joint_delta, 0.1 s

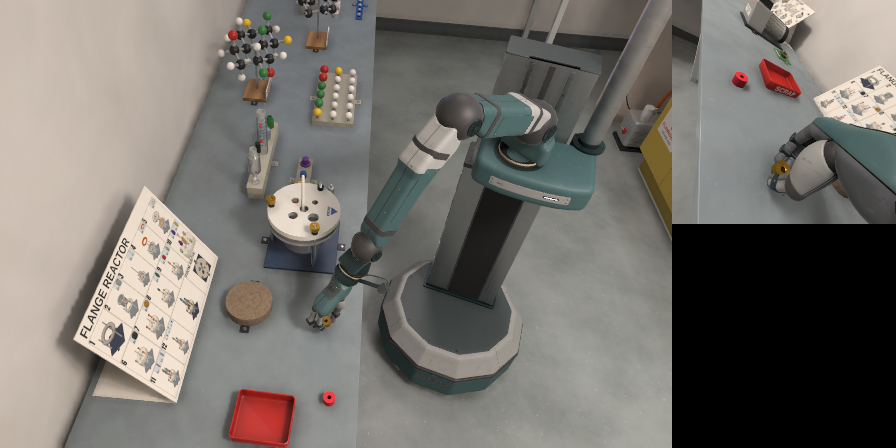R joints 33 59 91 -7 0, 599 -335 27, 0 0 -100, 84 -55 0, 18, tips 15 31 124, 21 63 125, 4 65 125. Torso joints 700. Base. Camera 1262 -127 1173, -64 -20 -74, -35 93 5

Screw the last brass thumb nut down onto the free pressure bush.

R510441569490500485t501512497i500491497m500495498 B500500500
